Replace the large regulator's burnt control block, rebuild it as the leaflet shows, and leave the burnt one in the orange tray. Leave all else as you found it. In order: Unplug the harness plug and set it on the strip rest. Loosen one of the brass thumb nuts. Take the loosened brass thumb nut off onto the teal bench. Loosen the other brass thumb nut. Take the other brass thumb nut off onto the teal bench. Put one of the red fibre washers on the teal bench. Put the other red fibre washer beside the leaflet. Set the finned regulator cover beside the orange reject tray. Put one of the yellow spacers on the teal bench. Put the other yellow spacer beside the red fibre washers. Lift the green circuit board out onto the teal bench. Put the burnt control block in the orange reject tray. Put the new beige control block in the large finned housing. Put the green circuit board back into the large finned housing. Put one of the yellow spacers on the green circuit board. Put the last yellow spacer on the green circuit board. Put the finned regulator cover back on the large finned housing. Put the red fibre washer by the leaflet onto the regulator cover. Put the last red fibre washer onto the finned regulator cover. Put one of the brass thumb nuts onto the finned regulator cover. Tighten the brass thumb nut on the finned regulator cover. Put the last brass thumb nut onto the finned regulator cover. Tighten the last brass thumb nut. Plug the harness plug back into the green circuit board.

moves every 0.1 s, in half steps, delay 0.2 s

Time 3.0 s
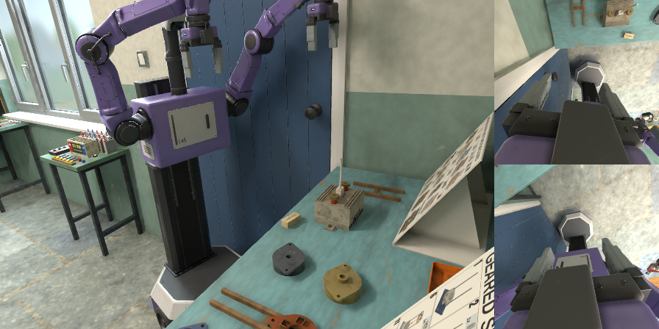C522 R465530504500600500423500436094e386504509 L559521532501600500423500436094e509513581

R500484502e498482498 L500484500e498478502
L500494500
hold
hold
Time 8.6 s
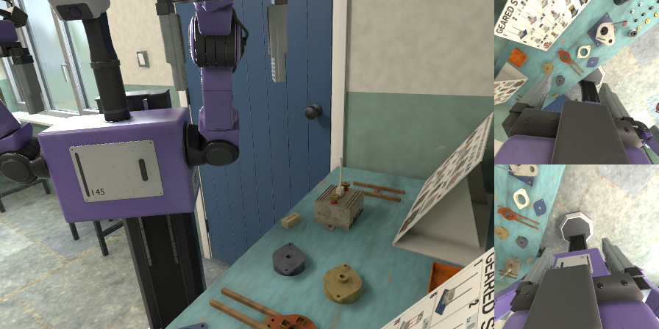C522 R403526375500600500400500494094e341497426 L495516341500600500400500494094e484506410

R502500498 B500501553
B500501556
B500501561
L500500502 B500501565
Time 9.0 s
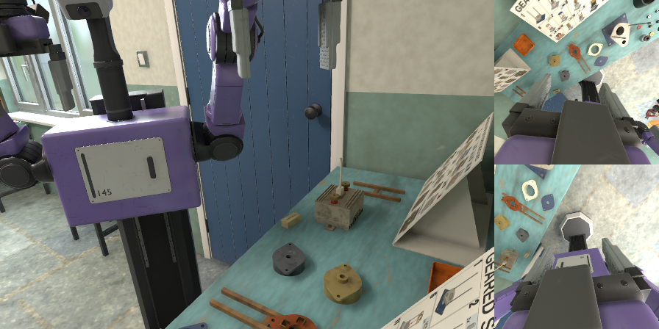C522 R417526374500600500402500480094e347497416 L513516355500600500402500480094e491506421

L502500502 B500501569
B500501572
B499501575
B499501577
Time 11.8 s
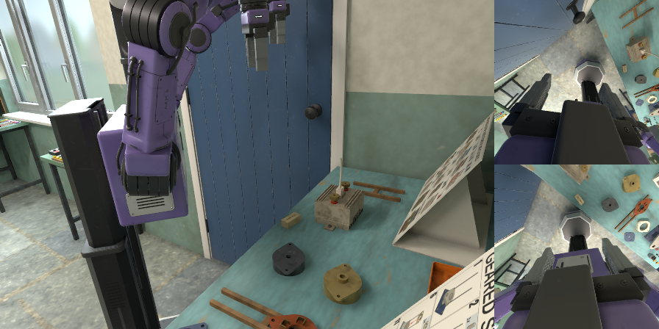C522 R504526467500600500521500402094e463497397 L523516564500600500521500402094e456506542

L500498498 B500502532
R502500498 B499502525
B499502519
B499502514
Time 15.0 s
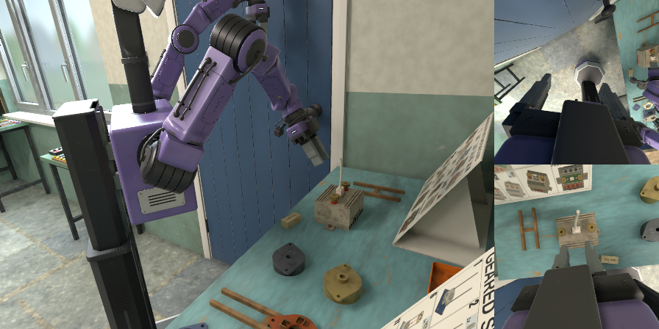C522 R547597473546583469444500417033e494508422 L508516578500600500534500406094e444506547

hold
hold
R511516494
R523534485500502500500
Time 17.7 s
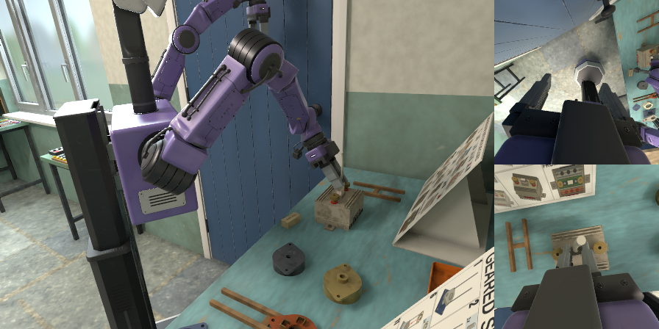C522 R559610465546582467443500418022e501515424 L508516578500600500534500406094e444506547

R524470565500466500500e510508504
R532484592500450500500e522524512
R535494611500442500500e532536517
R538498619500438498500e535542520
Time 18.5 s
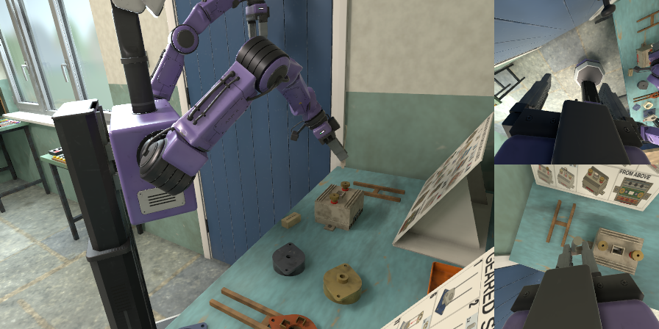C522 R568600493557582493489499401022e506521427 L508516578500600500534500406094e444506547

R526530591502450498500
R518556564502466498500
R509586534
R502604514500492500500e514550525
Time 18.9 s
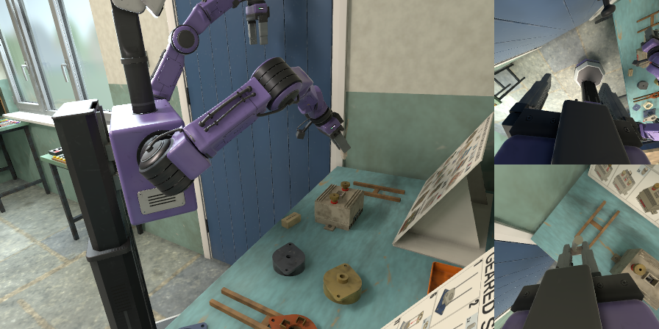C522 R574603514555582515527500404022e513532432 L508516578500600500535500406094e444506547

R499602504500498500500e513548518
R498586500
R498564500
R498542500
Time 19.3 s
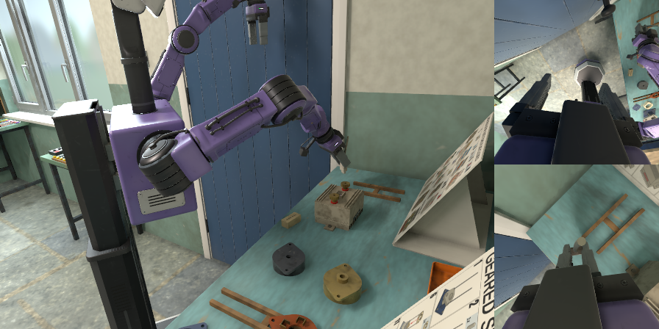C522 R575620519554582519534500406022e516542437 L508516578500600500534500406094e444506547

R498522500
R500508498500500500515
R500502500500500500510
R500500500
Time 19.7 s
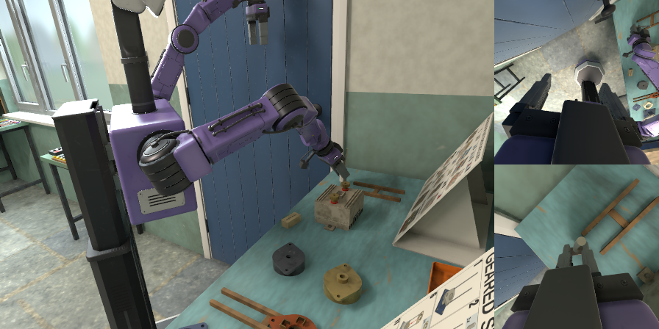C522 R575629519554582519534500406022e516546439 L508516578500600500534500406094e444506547

hold
hold
hold
R487478494
R471456489500500502504
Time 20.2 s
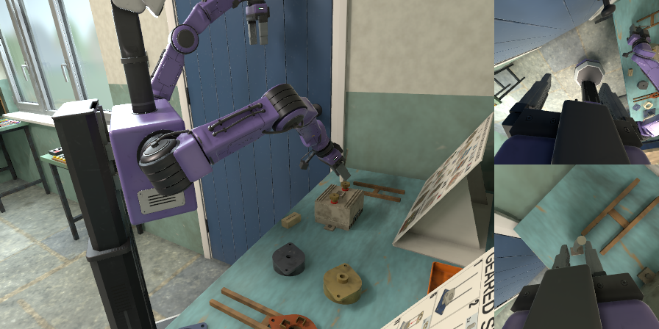C522 R575630519554582519534500406032e516546439 L508516578500600500534500406094e444506547

R456428485497500508500e493448465
R450414480493502517500
R455418467489508529500
R461438453488518539500
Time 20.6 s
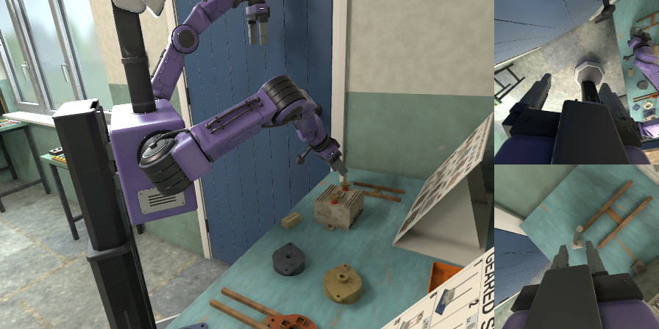C522 R571622517553583519534500406036e515540436 L508516578500600500534500406094e444506547

R467466438489534545500
R473486425493548545500
R475498415495558546500e508500465
R474502411499560544500
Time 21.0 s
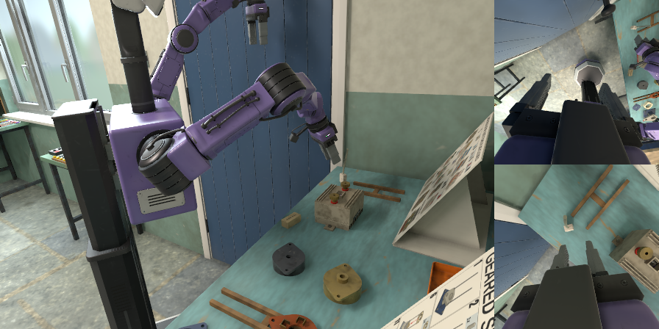C522 R563610509535593509523500403036e514534430 L508516578500600500534500406094e444506547

R474504407502562541500
R475506401505566533500
R478506393505574521500e491476418
R477508387502580510500e479468412
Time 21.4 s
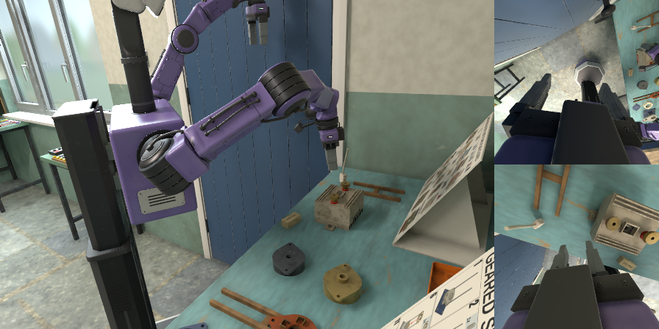C522 R558610493509600500485501401036e515532421 L508516578500600500534500406094e444506547

R478508383499584504500e471464414
R480510385500582502500e466466420
R483508404500568502500e470474435
R487508427500550502500e475482454
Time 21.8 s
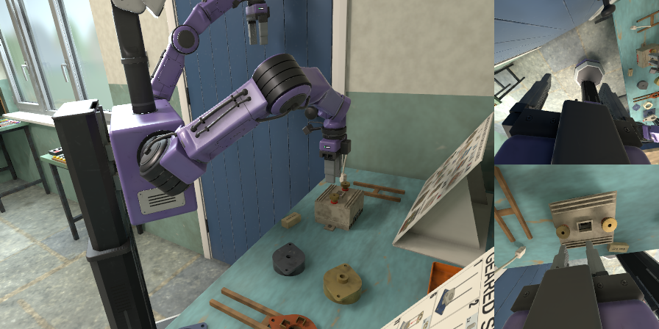C522 R554611472501600501439501421036e512527405 L508516577500600500534500406094e444506547

R492504458498530502500e486490475
hold
hold
hold
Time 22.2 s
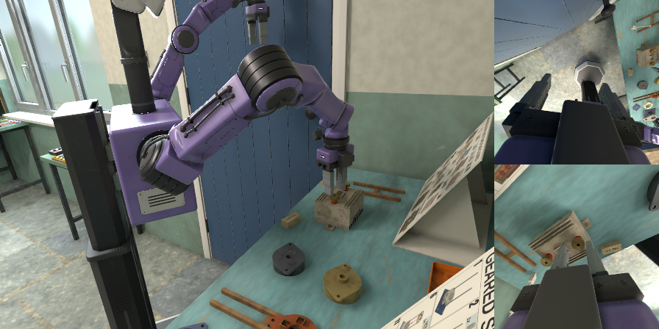C522 R552613457500600501415501448036e507523395 L508516577500600500534500406094e444506547

hold
R500504500500524500500
R500510500500546500500
R500522500500544498500
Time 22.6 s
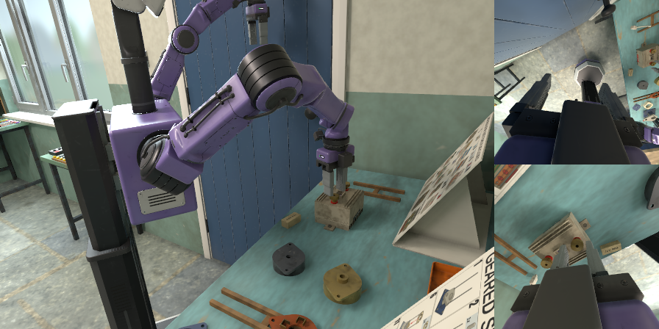C522 R552613457500600500414500449036e507523395 L508516578500600500534500406094e444506547

R498532500500524500500
R498526500
hold
hold
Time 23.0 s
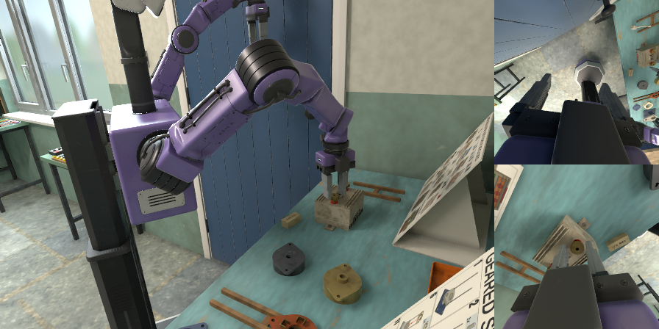C522 R552616457500600500404500471036e507521398 L508516578500600500534500406094e444506547

R500500500500500498464
Re503504494
hold
R500500500500500500500
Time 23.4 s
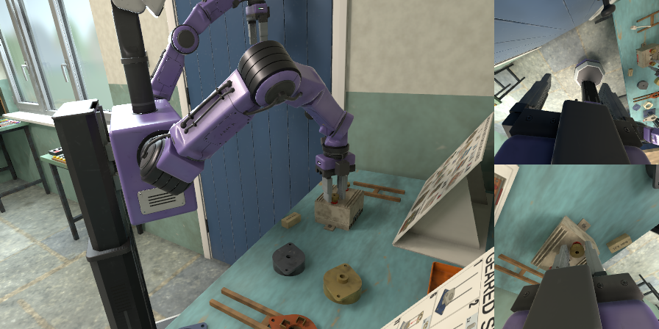C522 R551618457500600500404500471026e507521399 L508516577500600500534500406094e444506547

hold
hold
R500500500500450500500
R500500500500400500500e515532468
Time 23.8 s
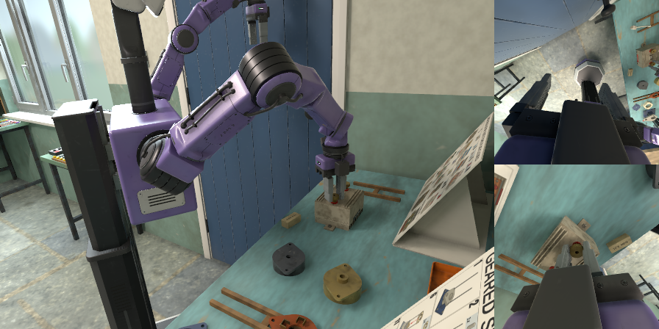C522 R551618457500600500404500471026e508522398 L508516577500600500534500406094e444506547

R500500500500370500500
R500500500500366500500e520548461
R500500500500366500500
R500500500500364500500e515548468
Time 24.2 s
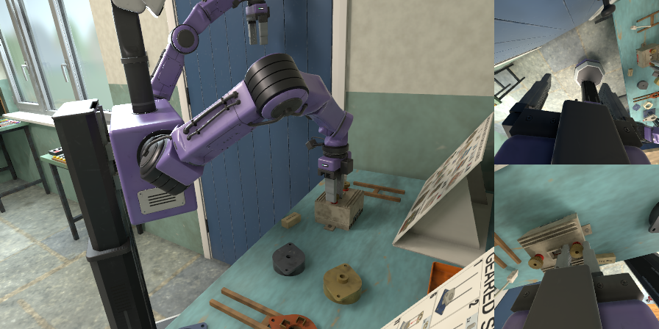C522 R552618457500600500439500421026e510526394 L508516577500600500534500406094e444506547

R500500500500364500500
R500500500500366502500e514544478
R500500500500366502500
R500500500500366500500e511540483
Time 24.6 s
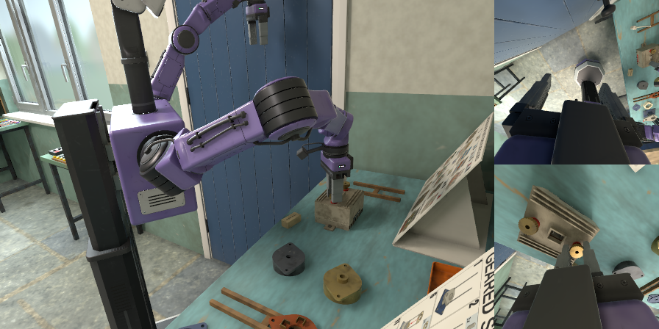C522 R552618457501600500524500403026e513535388 L508516578500600500534500406094e444506547

R500500500500364500500
R500500500500364500500e508538485
R500500500500364500500
R500500500500366500500
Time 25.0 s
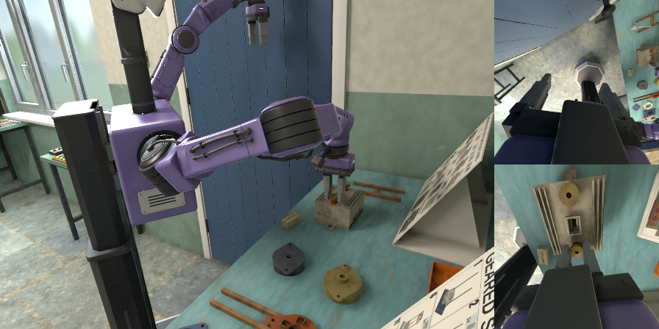C522 R552618457500600500591500458026e515542384 L508516578500600500534500406094e444506547

R500500500500366500500e506532491
R500500500500366500500
R500500500500364500500
R500500500500364500500e503530492
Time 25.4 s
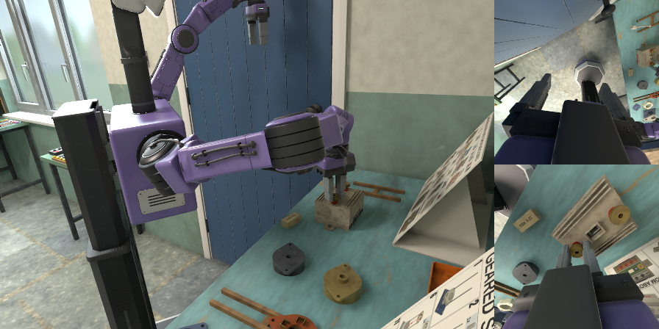C522 R551618457500600500589500545026e516548382 L508516578500600500534500406094e444506547

R502500500500366500500
R502500500500366500500
R502500500500366500500e503530494
R502500500500364500500
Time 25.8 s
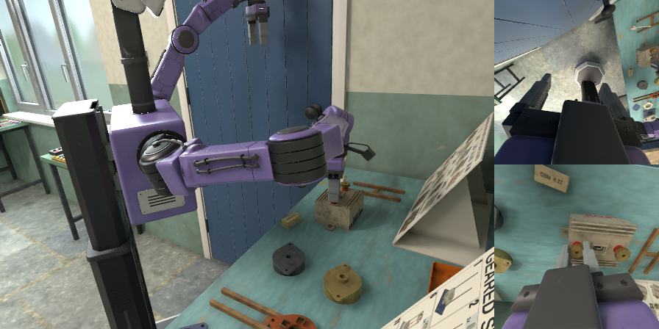C522 R551618457500600500521500598026e517554381 L508516577500600500534500406094e444506547

R502500500500364500500
R502500500500372500500e502524498
R502500500500416500500
R502500500500462500500
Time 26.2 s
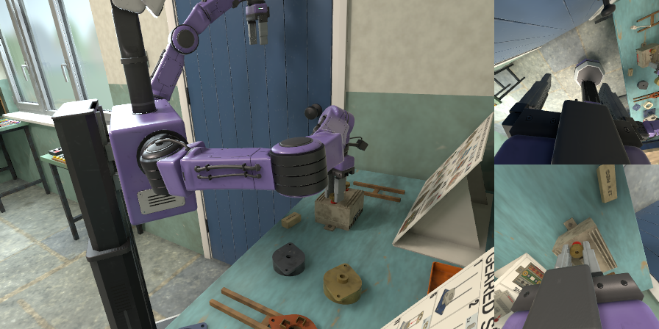C522 R551618457500600500437500577026e517559380 L508516577500600500534500406094e444506547

hold
hold
hold
R502500500500550500514
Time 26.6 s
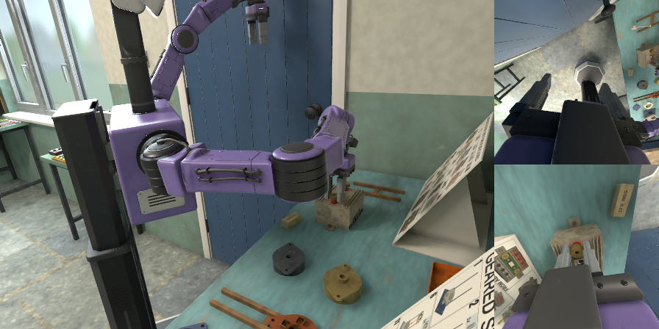C522 R551618457500600500418500558026e517561380 L508516578500600500534500406094e444506547

R502500500500600500506e498482500
R500500500500632500500
R498500500500636500500
R498498502500636500500e497474504
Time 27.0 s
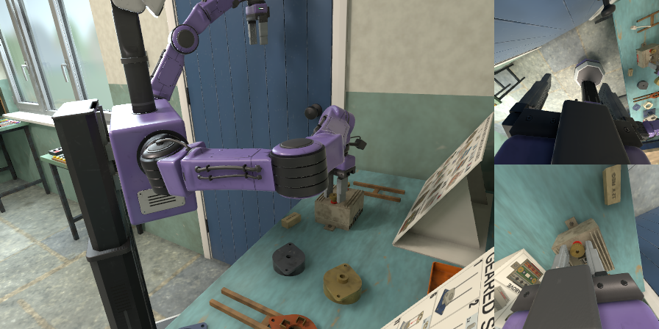C522 R552618457500600500447500585032e517559380 L508516578500600500534500406094e444506547

R498498502500636500500
R500500500500634500500
R500500500500634500500e497474506
R500500500500634500500
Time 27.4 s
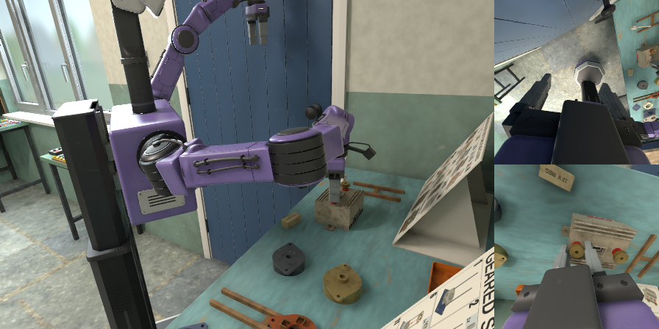C522 R552618457500600500534500594032e517554381 L508516578500600500534500406094e444506547

R500500500500636500500e497478506
R500498500500636500500
R500500500500634500500
R500500500500634500500e494466511
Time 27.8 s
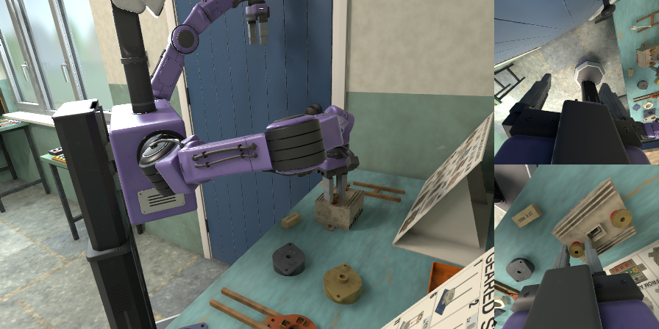C522 R552618457500600500595500532032e516549382 L508516578500600500534500406094e444506547

R500500500500634500500
R498498500500636500500e492468513
R500498500500636500500
R500498500500634500500e492466515
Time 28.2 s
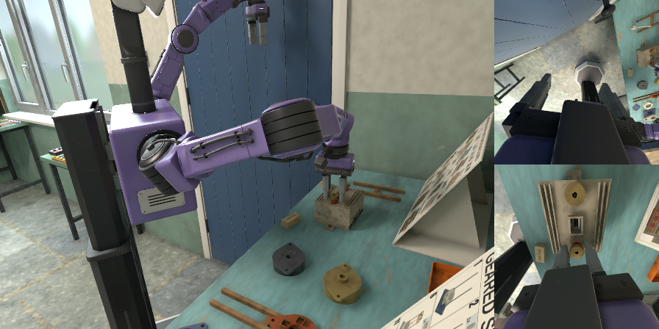C522 R552618457500600500584500446032e515543384 L508516578500600500534500406094e444506547

R500498500500634500500
R498500500500634500500e489462520
R500500500500634500500
R500500500500634500500e484460526
